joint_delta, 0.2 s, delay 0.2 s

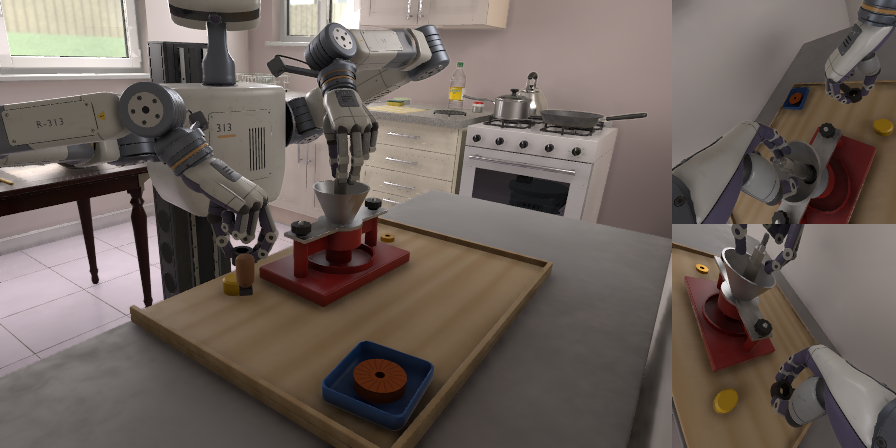R joints 108 73 -93 124 94 -62 13, 466 -233 938, 1 0 -100, 77 64 1, 21, tips 15 29 123, 24 64 125, 6 67 125, -10 40 58, -21 40 53. L joints 123 24 -94 113 86 -72 68, 462 -29 1021, 2 1 -100, -90 43 -1, 33, tips 15 -23 124, 24 -71 126, 6 -71 125, -10 -41 62, -22 -40 56. Torso joints 545. Base. Camera 1004 -589 1210, -66 67 -34, 70 71 3

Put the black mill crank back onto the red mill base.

R582362534472532434624485t501523492i498490496m500487495r500501498l500501498 L530522549455573463412506t500503500i500497500m500497500r500500502l500499501 B500500500
